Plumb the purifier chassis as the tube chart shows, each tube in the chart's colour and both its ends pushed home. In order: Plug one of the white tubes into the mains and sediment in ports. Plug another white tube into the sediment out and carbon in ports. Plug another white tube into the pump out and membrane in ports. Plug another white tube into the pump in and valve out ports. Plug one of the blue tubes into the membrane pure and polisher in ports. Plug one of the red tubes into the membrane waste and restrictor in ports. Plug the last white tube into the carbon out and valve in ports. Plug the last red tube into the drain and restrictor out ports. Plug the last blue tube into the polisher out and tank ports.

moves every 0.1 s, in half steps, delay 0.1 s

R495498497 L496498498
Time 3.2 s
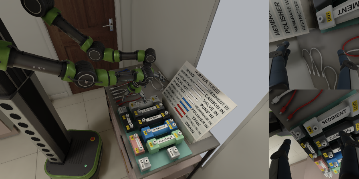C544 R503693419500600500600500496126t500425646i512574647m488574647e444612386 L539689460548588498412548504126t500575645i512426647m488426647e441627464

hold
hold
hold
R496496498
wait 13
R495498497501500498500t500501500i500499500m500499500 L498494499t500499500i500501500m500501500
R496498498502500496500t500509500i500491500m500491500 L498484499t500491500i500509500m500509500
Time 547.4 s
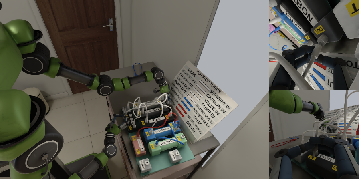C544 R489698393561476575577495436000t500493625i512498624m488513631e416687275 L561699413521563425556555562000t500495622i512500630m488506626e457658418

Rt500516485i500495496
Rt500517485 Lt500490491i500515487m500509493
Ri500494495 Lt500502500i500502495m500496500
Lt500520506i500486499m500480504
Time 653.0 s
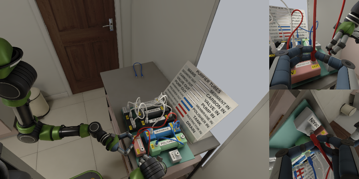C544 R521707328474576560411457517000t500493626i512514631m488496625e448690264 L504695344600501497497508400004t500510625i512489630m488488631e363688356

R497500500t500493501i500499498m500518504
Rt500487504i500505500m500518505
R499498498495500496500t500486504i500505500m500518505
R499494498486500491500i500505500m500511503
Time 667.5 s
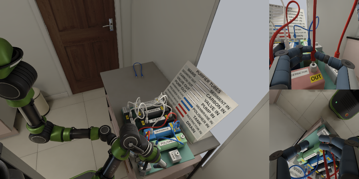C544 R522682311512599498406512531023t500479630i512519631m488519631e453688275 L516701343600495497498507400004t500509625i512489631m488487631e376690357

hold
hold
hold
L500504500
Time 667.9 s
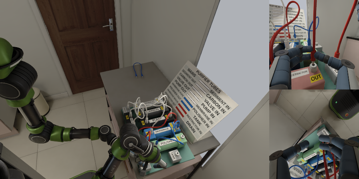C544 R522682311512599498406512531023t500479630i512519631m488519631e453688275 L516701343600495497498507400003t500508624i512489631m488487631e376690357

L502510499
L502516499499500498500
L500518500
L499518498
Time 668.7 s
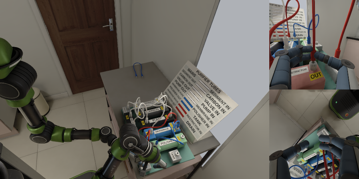C544 R522682310512599498406512531023t500479630i512519631m488519631e453688275 L517705343600494497498507400003t500508624i512489631m488487631e377690357

hold
L496510501
L496512501
hold
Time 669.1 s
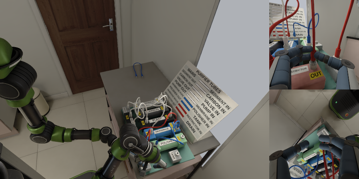C544 R522682310512599498406512531023t500479630i512519631m488519631e453688275 L517705343600494497498507400003t500508624i512489631m488487631e377690357

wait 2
L496516501
L496518501
L494524502
L494530502
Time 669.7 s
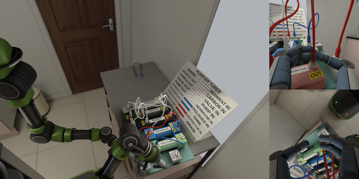C544 R522682310512599498406512531023t500479630i512519631m488519631e453688275 L517705343600493497498507400003t500508624i512489631m488487631e377690357

L494536502
R500500500 L494540502
L494540502
hold
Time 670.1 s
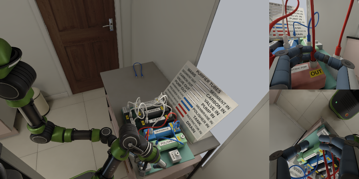C544 R522682310512599498406512531023t500479630i512519631m488519631e453688275 L517706343600493497498508400003t500508624i512488631m488487632e378690357

hold
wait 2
L496522501500500503500t500483488i500520487
L497514500500500500500t500489493i500514491m500515490
L497506500t500502501i500501497m500502496
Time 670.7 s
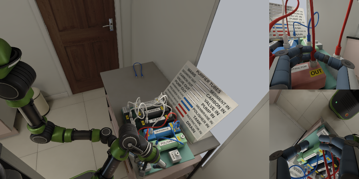C544 R521681310512599498406512531023t500479630i512519631m488519631e453688275 L517706343600493497498508400003t500508624i512488631m488487632e378691357

L499502498t500512505i500492500m500493499
L500500500t500514506i500490500m500492499
Lt500513505i500491500m500491500
L499494498t500505501i500496500m500496500
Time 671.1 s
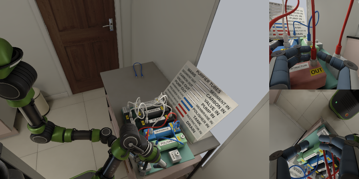C544 R522682311512599498406512531023t500479630i512519631m488519631e453688275 L517707343600493497498508400022t500520629i512481631m488481630e377691357

Li500499500m500499500
Lt500499499i500501500
L494498499
L483498500
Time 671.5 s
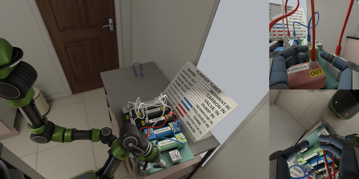C544 R522681311512599498406512531023t500479630i512519631m488519631e453688275 L517706343600493497498508400027t500523629i512479631m488479630e377691357

L463496500
L436490500
L417480501
L414468501
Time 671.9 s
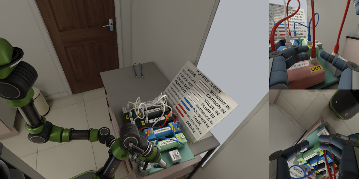C544 R522682311512599498406512531023t500479630i512519631m488519631e453688275 L511706343600493497498508400027t500523629i512479630m488479630e370689357

L425458502
L450456502
L471462501
L487474499
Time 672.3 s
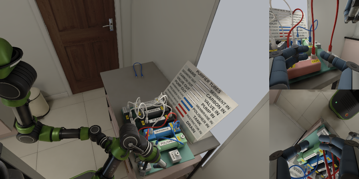C544 R522682311512599498406512531023t500479630i512519631m488519631e453688275 L500700344600493497497508400027t500523629i512479630m488479630e360687355

hold
hold
hold
hold
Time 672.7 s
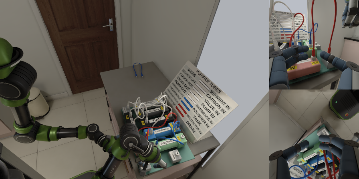C544 R522682311512599498406512531023t500479630i512519631m488519631e453688275 L499697344600493497498508400027t500523629i512479630m488479630e359686355

R498490497498500501500t500498500i500502500m500502500 L486486495
R499480496 L473472490
R498462494498502504500 L456452490496500508500
R499446491 L446440500490498517500
R501428494502500496500 L453446527483494537500
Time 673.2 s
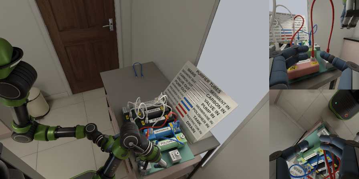C544 R522678310511599497406511531026t500478630i512521631m488521631e456687278 L495693343600495497497507400027t500523629i512479630m488479630e353684355

R504416499507496485500 L466462555474488556500
R509410509516494474500 L478476578469480570500
R510412520524494468500 L483484589469472577500
R510414535534496468500 L484488593469466577500
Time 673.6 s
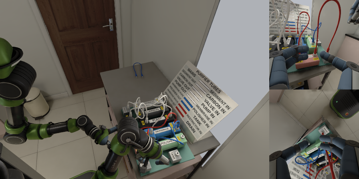C544 R523666311518598501406517530027t500477630i512521631m488521631e460684282 L490687351597523502503494400027t500523629i512479630m488479630e351683350

R507420547540500473500 L483490596470462578500
R505426558546504479500 L482490597471456576500
R503432565550506484500 L481488600472452574500
R501440569553506488500 L478484602472448570500
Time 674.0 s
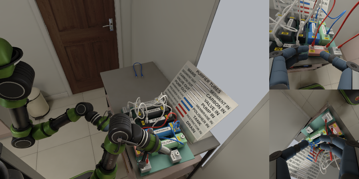C544 R525653318532592522409524535027t500477630i512521631m488521631e463682286 L487687366579561512527485405027t500523629i512479630m488479630e366688350

R498444573554506493500 L475480605472446567500
R498448576555506494500 L471474610470442561500
R498450578554506496500 L467470615470440557500
R496452580555506497500 L462468621468436548500
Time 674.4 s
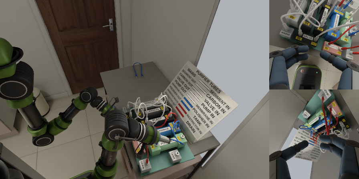C544 R525644331538581546412516544027t500477630i512521631m488521631e464681289 L483685383548586519558486419027t500523629i512479630m488479630e387691357

R494456581554506500500 L459468624471432541500
R495458578554504500500 L460470623472428533500
R494460576553504501500 L465470622474426526500
R493462569548504502500 L479472621476424522500
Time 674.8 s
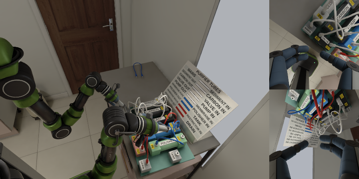C544 R525637344540564565413503550027t500477630i512521631m488521631e464680290 L477680402521596516585490448027t500523629i512479630m488479630e402689369

R494464564544504503500 L495474620479424518500
R496470555538502502500 L515476610479426515500
R496474550534502500500 L532478598481432511500
R497478540528502502500 L542480578485442506500
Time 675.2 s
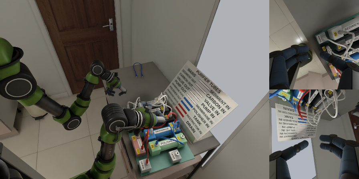C544 R525632355540548578414490551027t500477630i512521631m488521631e462681291 L476677421506599508599495487027t500523629i512479630m488479630e413685381

R496480532524500502500 L543482560488452504500
R496484522518500501500 L538486542491464501500
R497488517514500499500 L530488528494474502500
L518492514
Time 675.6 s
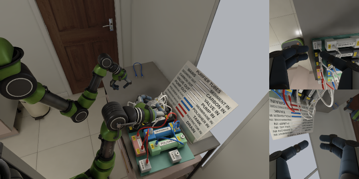C544 R524629360540539583415484550027t500477630i512521631m488521631e462681292 L482675430502600502599498511027t500523629i512479630m488479630e419681386

hold
hold
hold
L499498498
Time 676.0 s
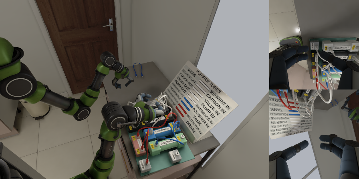C544 R524628361541536584415482549027t500477630i512521631m488521631e461681291 L484674432501600501599499517027t500523629i512479630m488479630e421680388

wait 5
R499498496
hold
hold
B500502500
B502508500
B503518500
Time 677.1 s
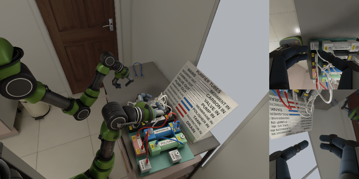C544 R524628362541536584415482549027t500477630i512521631m488521631e461681292 L484674433501600501599499517027t500523629i512479630m488479630e421680389

B505528499
R494500509 B507537499
B509545499
B510552499
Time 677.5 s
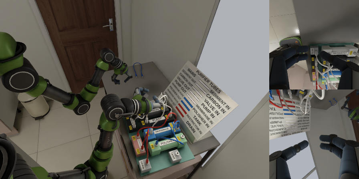C544 R521628376541536584415482549027t500477630i512521631m488521631e457681307 L481674447501600501599499517027t500523629i512479630m488479630e418680403

B510557498
B511560498
B512563499
B512565499
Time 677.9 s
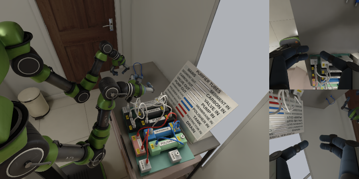C544 R514628400541536584415482550027t500477630i512521631m488521631e451681331 L475674472501600501599499516027t500523629i512479630m488479630e412680428

B512565499
B512563498
B512560498
B510555499
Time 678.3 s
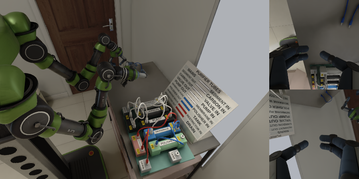C544 R508628427542536583415482550027t500477630i512521631m488521631e444681357 L469674498501600501599499516027t500523629i512479630m488479630e406680455

B509549499
B508542499
B507534499
B505526500
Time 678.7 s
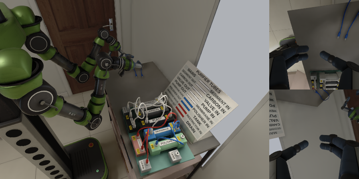C544 R504628445542536583415482550027t500477630i512521631m488521631e440681375 L465674516501600501599498516027t500523629i512479630m488479630e401680473

B503516500
B501507500
hold
hold
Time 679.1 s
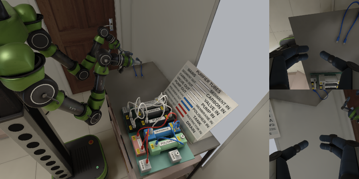C544 R503628449542536583415482550027t500477630i512521631m488521631e439681379 L464674520501600501599499516027t500523629i512479630m488479630e400680477

hold
hold
hold
hold
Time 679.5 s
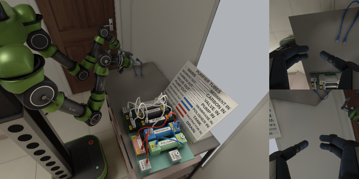C544 R503628449542536583415482550027t500477630i512521631m488521631e439681380 L464674520501600501599499516027t500523629i512479630m488479630e400680477

hold
hold
R500512500497498502500 L512504496
R500530507492496506500 L526512498
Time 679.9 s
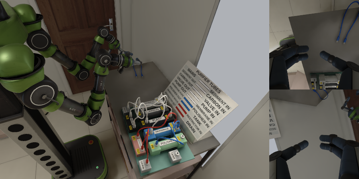C544 R503628449542536583415482550027t500477630i512521631m488521631e439681380 L464674520501600501599499516027t500523629i512479630m488479630e400680477

R502560516486492511500 L552524499
R505586524481488514500 L574534499499502498500
R506612531474484519500 L598546497
R506630535470482523500 L615556497
